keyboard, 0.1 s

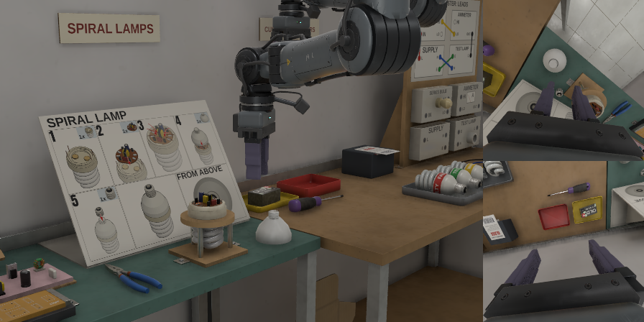R 128 77 1602, 0 100 0, -72 0 -70, 94. L 30 266 1196, 0 100 0, -33 0 -95, 36. Base. Camera 415, 0 20 98, 100 0 0

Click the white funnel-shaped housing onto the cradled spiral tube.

L> d9 f11 w6 q3
